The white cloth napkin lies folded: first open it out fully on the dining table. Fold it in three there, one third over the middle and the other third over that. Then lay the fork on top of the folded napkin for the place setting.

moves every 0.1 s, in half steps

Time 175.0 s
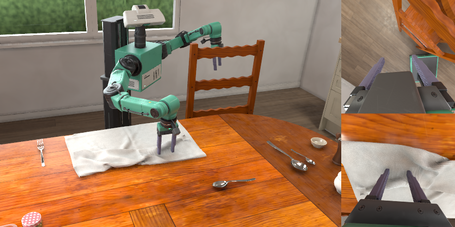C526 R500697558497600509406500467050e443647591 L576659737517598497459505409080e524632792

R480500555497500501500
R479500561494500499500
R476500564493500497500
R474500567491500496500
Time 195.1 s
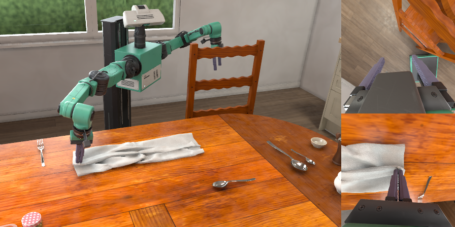C526 R413694530481597513407486466002e423634594 L576659737517598497459505409080e524632792

hold
hold
hold
R499496502
R497492510499500497500e484486506
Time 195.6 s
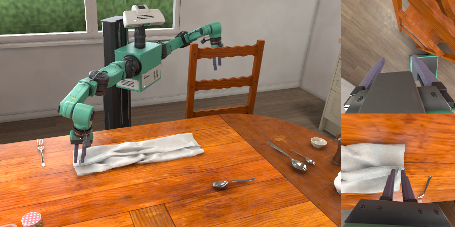C526 R413694530481597513407486466016e423634594 L576659737517598497459505409080e524632792

R495488520501500494500
R490490529503502490500
R489494532504500491500
R490498535504500491500
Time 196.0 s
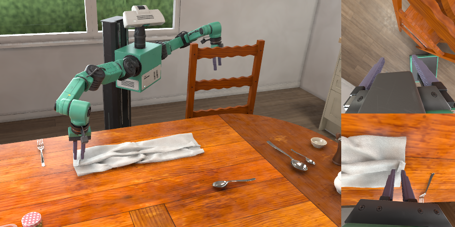C526 R412692535486598515406492466016e416628597 L576659737517598497459505409080e525633792

R493500532503502493500
R494500526503502495500
R497498514
R499498506
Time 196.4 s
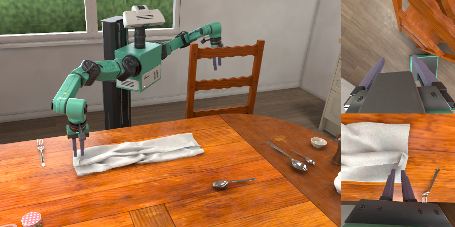C526 R411693540490598516406496467016e411625601 L576659737517598497459505409080e525632792

hold
hold
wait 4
R500510496500500500492
R504520487498500499500
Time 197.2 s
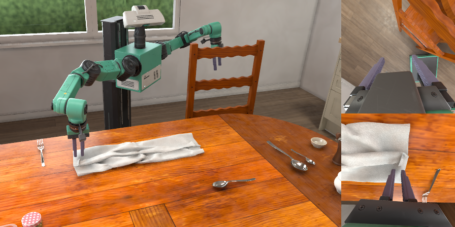C526 R411693539490598517406496467016e412626601 L576659737517598497459505409080e525633792

R509516473495500497500
R513504464492500498500
R515496456487500498500
R517494451482498500500
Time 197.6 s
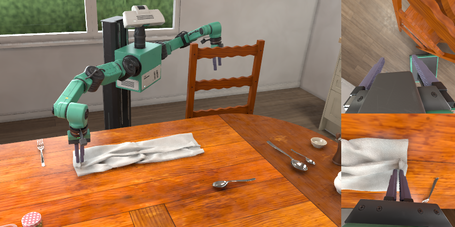C526 R414696531492599511406496467005e417631597 L576659737517598497459505409080e525633792

R518492449479498501500
R520492450477500502500
R525492459480500504500
R529490472486500506500
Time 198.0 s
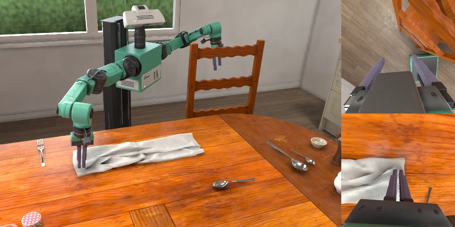C526 R419694521490599497406489467005e420633595 L576659737517598497459505409080e525633792

R519492485
hold
R500498500
R499498502
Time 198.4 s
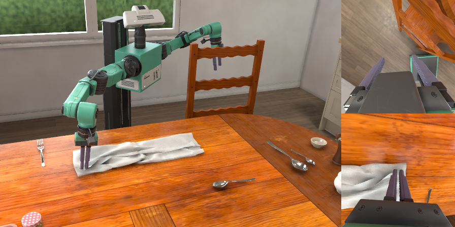C526 R421694519488599494406486468005e422633594 L576659737517598497459505409080e525633792

hold
hold
R504486500500498500500
R508474497e512512493
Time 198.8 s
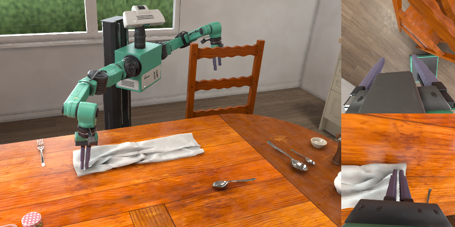C526 R422693519488599494406486467005e422633594 L576659737517598497459505409080e525633792

R507472499503500499500e522524491
R507474503505502498500e526520493
R522470515505502498500e504502500
R544466528504500500500e483480507
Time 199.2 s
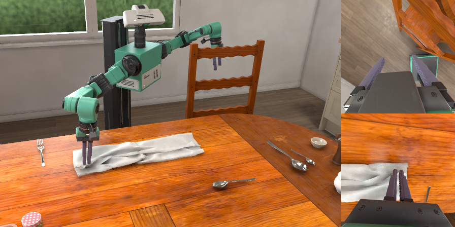C526 R425687519490599496406489468005e425636593 L576659737517598497459505409080e524632792

R557468539504500500500e475466510
R569478549506500496500
R577490557507500495500
R583498563509502495500
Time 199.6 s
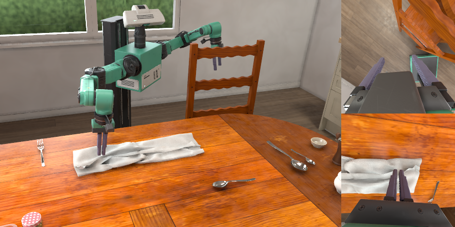C526 R439682528490599499406490467005e420629596 L576659737517598497459505409080e524632792

R599498575510502494500
R615500585510500494500
R622500593512500495500
R625502594513500495500
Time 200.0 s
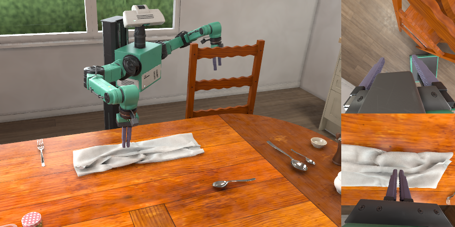C526 R463682545493600506406495467005e420629596 L576659737517598497459505409080e524632792

R626502593512502495500
R627502591511502496500
R626504588511500496500e584570483
R627508586512500495500e586534488
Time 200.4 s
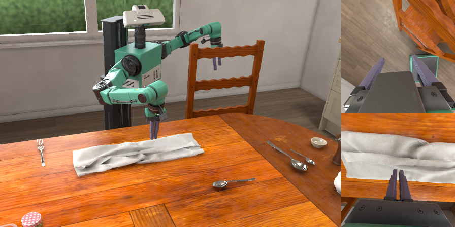C526 R490683564495599514406500467005e434645591 L576659737517598497459505409080e524632792

R623514582512500495500e583514494
R616522577512500497500e587510500
R609532564512500499500e590514508
R598540550509500500500e589514514
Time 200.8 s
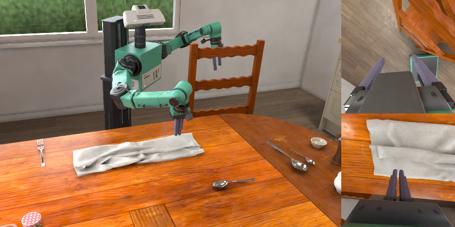C526 R516688580496598522406503467005e453648591 L576659738517598497459505409080e524632792

R575544528506500501500
R551542505504502502500
R531530482
R519516465499500497500
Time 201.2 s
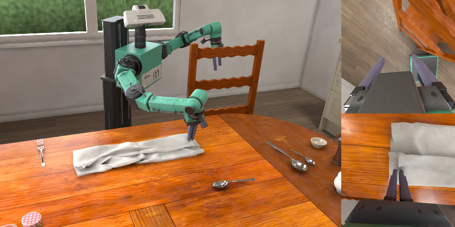C526 R529696582494597525405503468005e467649595 L576659738517598497459505409080e524632793

R517504457496500494500
R518498453493502492500
R520492450489502490500
R523490449483500489500
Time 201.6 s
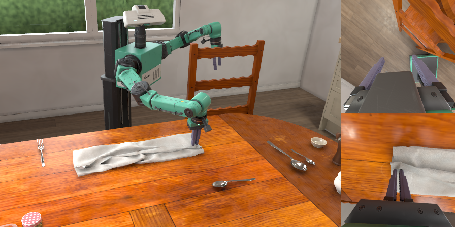C526 R533696572499598521405506468005e473645597 L576659738517598497459505409080e524632793

R524488450479500488500
R526488451477502487500
R525490454477502487500
R520492463479502488500
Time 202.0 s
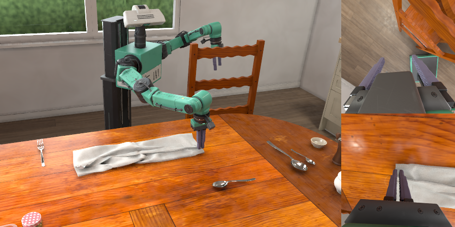C526 R539694562508600506406509467005e475642598 L576659738517598497459505409080e524632793

R510494478486500493500
R501498494495500497500
hold
R499498502
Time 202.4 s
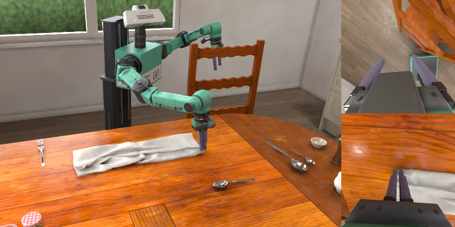C526 R541693559511599500406510467005e473642597 L576659738517598497459505409080e524632793

hold
hold
R483484512504498511540
R467472526509496522540
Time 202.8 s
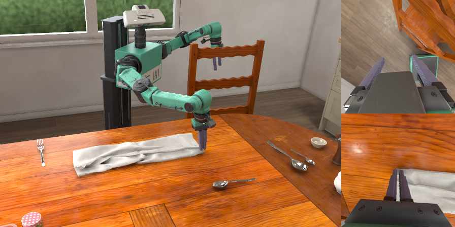C526 R540692559508600501406508467005e474641598 L576659737517598497459505409080e524632793

R448478544519496525540
R436494558527498522540
R432512562528500516535
R440524560527500509500
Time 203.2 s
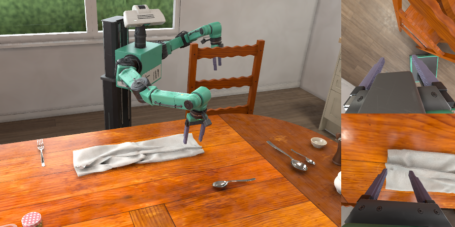C526 R528691570493598517406499465073e470643596 L576659738517598497459505409080e524632793

R462530537518500504500
R485532508
R503520486
R510508469500500500500
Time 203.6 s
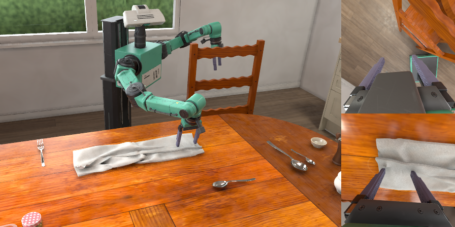C526 R524697573491596525406500465073e468646595 L576659738517598497459505409080e524632793

R515500460495500497500
R517498457490500497500
R516498454483500494500
R516498452478500491500
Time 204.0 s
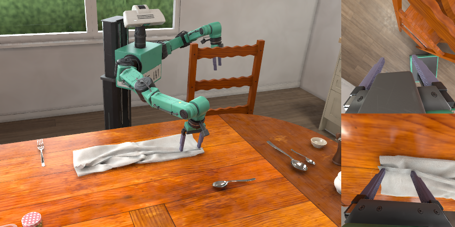C526 R527697564493598519406500465073e476641598 L576659738517598497459505409080e524632793

R516498454476500490500
R516492459474500490500
R509474467476500490500
R500456478481500493500
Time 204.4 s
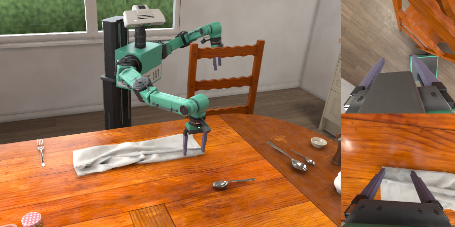C526 R531695555500600501406500465073e473641597 L576659737517598497459505409080e524632793

R488454497488500497500
R480462513
R483480512
hold
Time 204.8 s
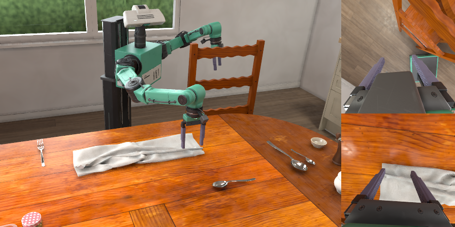C526 R528687555501600496406500465073e466640594 L576659738517598497459505409080e524632793

hold
R499498502
R494496504500500500462
R476494508496500498500
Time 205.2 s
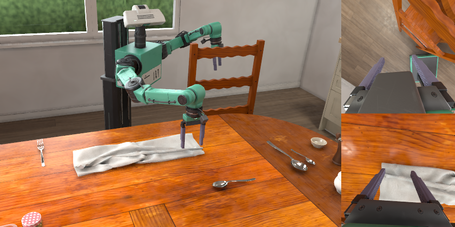C526 R528687555501600496406500465073e466640594 L576659737517598497459505409080e524632792

R451492514493500497500
R421490521487500494500
R396490527486500493500
R381494529485500495500
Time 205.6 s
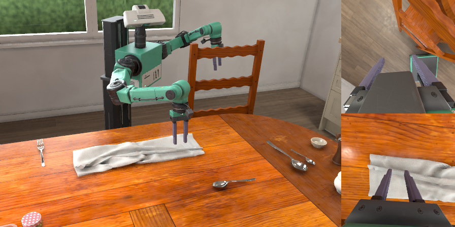C526 R512686559505599487406500465035e442641590 L576659737517598497459505409080e524632792

R380500526485500495500
R388506521488500497500
R399508515490500497500
R421508511495500497500
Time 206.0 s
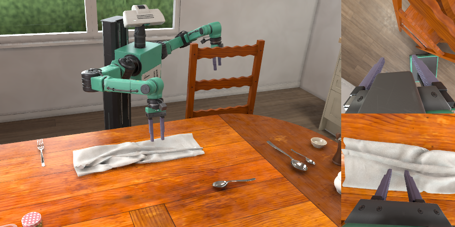C526 R488687563509597476406500465035e414631598 L576659738517598497459505409080e524632792

R444506506496500498500
R470504503
hold
hold
